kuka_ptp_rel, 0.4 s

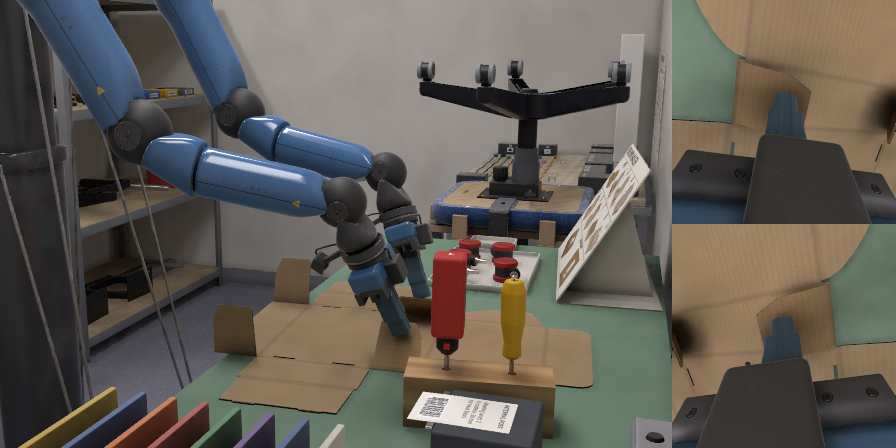R joints -9 22 57 13 -56 7, 623 -86 60, 34 24 -91, 0 -97 -26, 0. L joints -8 21 58 13 -57 6, 622 100 60, 35 -23 -91, 1 -97 25, 0. Torso joints 802. Base. Camera 874 -1248 486, -28 93 -22, 96 29 0

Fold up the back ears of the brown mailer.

R: PTP_REL {A1 -1.14, A2 1.43, A3 -4.93, A4 0.06, A5 3.69, A6 0.35}
R: GRIP(0.3)
L: PTP_REL {A1 -1.20, A2 1.43, A3 -5.02, A4 0.04, A5 3.79, A6 0.41}
